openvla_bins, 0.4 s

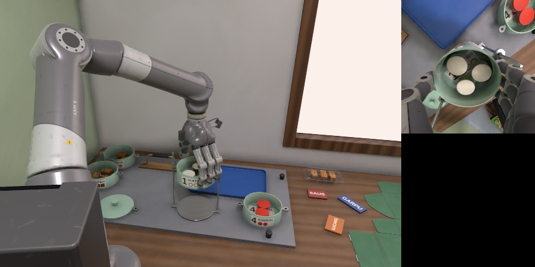R -14 114 1075, -1 90 44, 58 37 -73, 125, tips 0 -77 176, 30 65 178, 0 72 178, -30 66 178. Base. Camera 777, 1 -89 -45

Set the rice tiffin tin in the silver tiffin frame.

127 184 156 128 128 128 185 128 128 128 128 128 128 128 128 128 128 128 128 128 128 128
